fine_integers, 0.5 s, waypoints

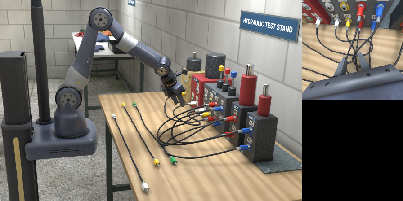R 572 4 157, 45 22 -86, 43 -90 0, 36. Base. Camera 49 -1566 694, 23 93 -30, 97 -23 2
57171,380,15696,-28516,-6512,-7688,3620,0,0,0

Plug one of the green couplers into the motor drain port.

57197,518,15674,-28532,-6523,-7685,3620,-118,13471,22
